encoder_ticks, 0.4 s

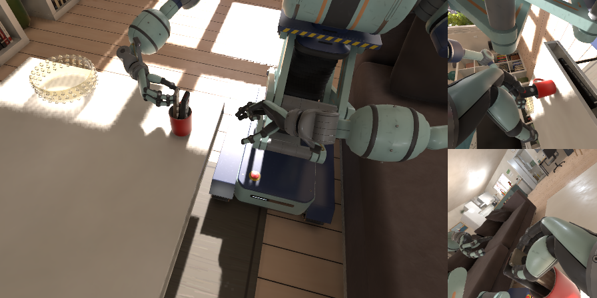R joints -49 44 32 93 -35 74 155, 224 -416 173, -1 99 -17, 100 1 -2, 31, tips 15 23 124, 24 68 126, 6 69 125, -10 42 56. L joints 71 20 -100 107 -60 25 51, 326 -172 209, 29 -80 -52, 94 33 2, 76, tips 15 -1 124, 24 -92 125, 7 -92 125, -10 -40 66. Torso joints 70. Camera 799 -153 761, -57 -8 -82, -23 97 7
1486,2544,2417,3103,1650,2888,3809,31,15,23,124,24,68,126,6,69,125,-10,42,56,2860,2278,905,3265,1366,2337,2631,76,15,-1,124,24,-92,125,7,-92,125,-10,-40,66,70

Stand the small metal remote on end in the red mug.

1543,2538,2356,3027,1626,2907,3759,16,17,44,119,22,57,123,6,60,122,-10,42,56,2860,2278,906,3265,1366,2337,2630,76,15,-1,124,24,-92,125,7,-92,125,-10,-40,65,71
